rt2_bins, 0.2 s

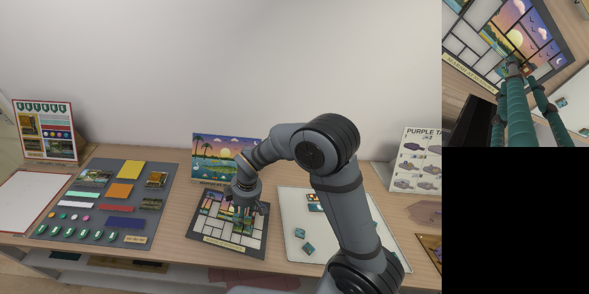R 413 139 74, 0 -1 -100, 99 -14 0, 49. Base. Camera 23 178 777, 73 8 -67, 11 -99 0

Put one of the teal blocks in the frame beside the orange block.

0 128 168 126 128 129 127 164 128 128 128
